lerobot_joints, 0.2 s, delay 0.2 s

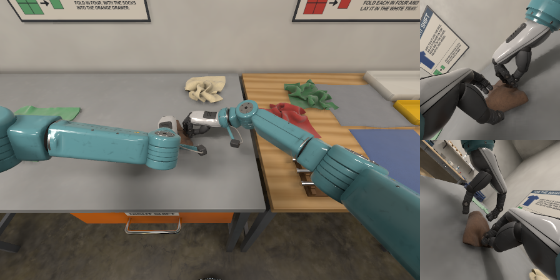R joints 68 9 -66 50 121 -42 -77, 601 75 852, 11 52 -85, 18 83 53, 0, tips 10 48 121, 20 38 121, 4 52 127. L joints 89 29 -106 112 18 -90 108, 557 122 876, 33 8 -94, -91 -22 -34, 55, tips 15 -12 124, 21 -82 125, 4 -82 125. Torso joints 264. Base. Head 0 49. Camera 164 0 1316, 66 0 -75, 0 -100 0
{"right_j1.pos": 67.6, "right_j2.pos": 8.7, "right_j3.pos": -65.9, "right_j4.pos": 49.7, "right_j5.pos": 121.1, "right_j6.pos": -42.3, "right_j7.pos": -77.2, "right_grip.pos": 0, "right_thumb_x.pos": 10.4, "right_thumb_y.pos": 48.3, "right_thumb_z.pos": 120.6, "right_index_x.pos": 19.8, "right_index_y.pos": 38.0, "right_index_z.pos": 120.6, "right_middle_x.pos": 3.5, "right_middle_y.pos": 52.2, "right_middle_z.pos": 126.8, "left_j1.pos": 89.1, "left_j2.pos": 28.9, "left_j3.pos": -105.6, "left_j4.pos": 111.9, "left_j5.pos": 18.0, "left_j6.pos": -89.9, "left_j7.pos": 108.3, "left_grip.pos": 57, "left_thumb_x.pos": 14.9, "left_thumb_y.pos": -11.7, "left_thumb_z.pos": 124.2, "left_index_x.pos": 21.2, "left_index_y.pos": -81.8, "left_index_z.pos": 125.2, "left_middle_x.pos": 4.2, "left_middle_y.pos": -81.9, "left_middle_z.pos": 125.3, "t1.pos": 264.4, "forward.pos": 0.0, "left.pos": 0.0, "turn_left.pos": 0.0, "pan.pos": 0.1, "tilt.pos": 48.7}

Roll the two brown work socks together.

{"right_j1.pos": 67.6, "right_j2.pos": 8.6, "right_j3.pos": -65.9, "right_j4.pos": 49.7, "right_j5.pos": 121.1, "right_j6.pos": -42.3, "right_j7.pos": -77.3, "right_grip.pos": 0, "right_thumb_x.pos": 19.1, "right_thumb_y.pos": 76.7, "right_thumb_z.pos": 103.7, "right_index_x.pos": 17.7, "right_index_y.pos": 23.5, "right_index_z.pos": 111.3, "right_middle_x.pos": 5.2, "right_middle_y.pos": 36.1, "right_middle_z.pos": 118.0, "left_j1.pos": 88.5, "left_j2.pos": 28.9, "left_j3.pos": -106.0, "left_j4.pos": 111.8, "left_j5.pos": 16.9, "left_j6.pos": -89.4, "left_j7.pos": 108.5, "left_grip.pos": 57, "left_thumb_x.pos": 14.9, "left_thumb_y.pos": -11.9, "left_thumb_z.pos": 124.2, "left_index_x.pos": 21.1, "left_index_y.pos": -82.3, "left_index_z.pos": 125.2, "left_middle_x.pos": 4.2, "left_middle_y.pos": -82.4, "left_middle_z.pos": 125.3, "t1.pos": 264.4, "forward.pos": -0.1, "left.pos": 0.0, "turn_left.pos": 0.0, "pan.pos": 0.1, "tilt.pos": 48.7}
